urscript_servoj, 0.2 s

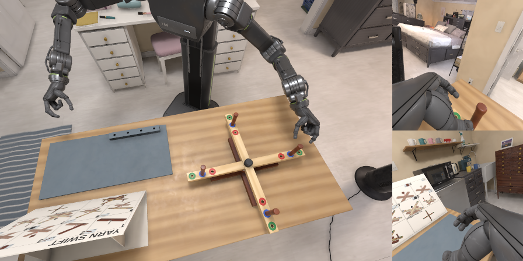R joints 80 54 -96 87 46 -17 110, 671 -211 172, 35 74 -58, 91 -42 0, 44, tips 12 11 104, 20 68 105, 5 68 105, -8 34 55, -17 33 50. L joints -36 40 53 110 23 -54 103, 348 667 155, 79 10 -60, 14 -99 3, 29, tips 13 -11 104, 12 -68 105, 5 -37 62, -8 -34 54, -18 -33 48. Torso joints 739. Base. Camera 807 435 767, -44 -21 -88, -45 89 1
servoj([1.3901, 0.9457, -1.6712, 1.5266, 0.7973, -0.3002, 1.9241]) # right
rq_move(116) # right
set_thumb([0.012, 0.011, 0.104]) # right
set_index([0.020, 0.068, 0.105]) # right
set_middle([0.005, 0.068, 0.105]) # right
set_ring([-0.008, 0.034, 0.055]) # right
set_little([-0.017, 0.033, 0.050]) # right
servoj([-0.6310, 0.7061, 0.9246, 1.9212, 0.3945, -0.9340, 1.8042]) # left
rq_move(164) # left
set_thumb([0.013, -0.011, 0.104]) # left
set_index([0.012, -0.068, 0.105]) # left
set_middle([0.005, -0.037, 0.062]) # left
set_ring([-0.008, -0.034, 0.054]) # left
set_little([-0.018, -0.033, 0.048]) # left
set_torso([0.739])
set_base([0.000, 0.000, 0.0000])

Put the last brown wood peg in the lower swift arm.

servoj([1.3900, 0.9433, -1.6717, 1.5239, 0.7978, -0.3005, 1.9239]) # right
rq_move(115) # right
set_thumb([0.012, 0.012, 0.104]) # right
set_ring([-0.008, 0.034, 0.054]) # right
servoj([-0.7315, 0.7443, 1.0810, 1.8433, 0.5670, -0.8746, 1.6912]) # left
rq_move(151) # left
set_thumb([0.013, -0.008, 0.104]) # left
set_index([0.012, -0.071, 0.105]) # left
set_ring([-0.008, -0.034, 0.055]) # left
set_little([-0.018, -0.033, 0.049]) # left
set_base([0.000, 0.000, 0.0002])
